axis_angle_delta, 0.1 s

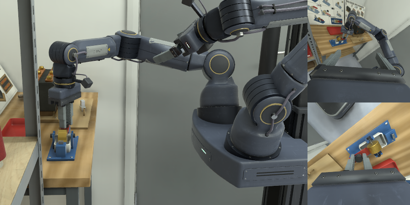R 595 -82 69, 0 0 -100, 56 83 0, 24. L 318 144 354, 47 -76 -45, -66 -64 40, 110. Base. Camera 569 1213 551, -18 -93 -30, -98 18 3

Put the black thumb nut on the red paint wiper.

right position: 0.2 0.1 -0.2; rotation: 0.00 0.00 -1.00 27.0; gripper: 0.0
left position: 0.0 0.0 0.0; rotation: 0.58 -0.82 -0.03 0.1
base: 0.0 0.0 0.0
